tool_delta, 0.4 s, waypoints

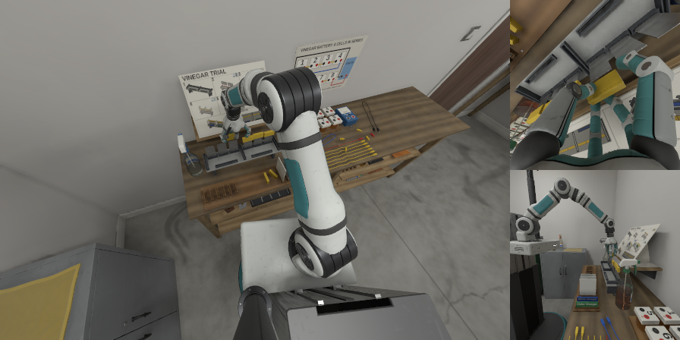R -105 672 633, -5 99 15, -31 -16 94, 17, tips 0 -10 147, 58 -19 147, 11 16 149, -11 17 149, -58 -19 147. Base. Head -5 58. Camera 891, 0 85 53, 100 0 0

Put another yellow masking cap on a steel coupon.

R501494517482502499485t500507496i500500500m500496499r500496499l500500501
